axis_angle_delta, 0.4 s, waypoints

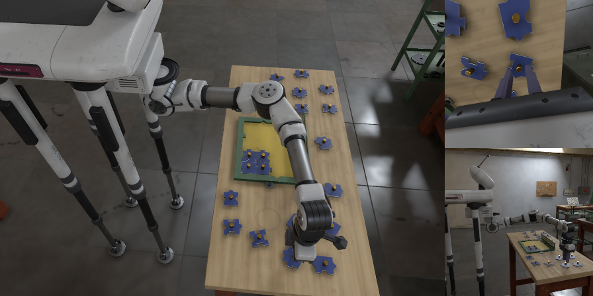R 685 -423 46, 0 0 -100, 1 -100 0, 26. Base. Camera 510 -759 916, -6 62 -78, 100 9 0

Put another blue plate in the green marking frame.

position: 0.1 0.0 -2.1; rotation: -0.61 -0.79 -0.08 0.1
base: 0.0 0.0 0.0
